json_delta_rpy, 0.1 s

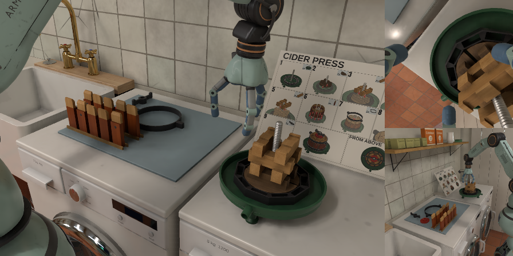R 474 -214 193, -2 7 -100, 22 -97 -7, 98, tips 0 -56 147, 50 29 147, -50 29 147. Base. Camera -161 -502 523, 74 49 -46, 55 -83 1

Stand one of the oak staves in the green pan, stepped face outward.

{"arm": {"position": {"x": -1.3, "y": 25.0, "z": -2.7}, "rotation": {"roll": -0.3, "pitch": -0.3, "yaw": 5.0}, "grip": 0.59, "thumb": {"thumb_x": 0.0, "thumb_y": 1.1, "thumb_z": -0.5}, "index": {"index_x": -1.9, "index_y": -1.1, "index_z": 0.0}, "middle": {"middle_x": 2.9, "middle_y": -1.1, "middle_z": 0.0}}}
